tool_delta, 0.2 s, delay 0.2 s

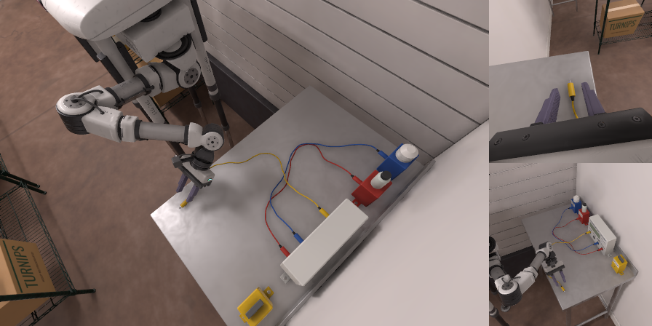R -270 748 247, -53 65 -54, -73 -2 68, 40. Base. Camera 803, -9 90 42, 100 10 0

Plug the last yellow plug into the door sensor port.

R483497534500499500500
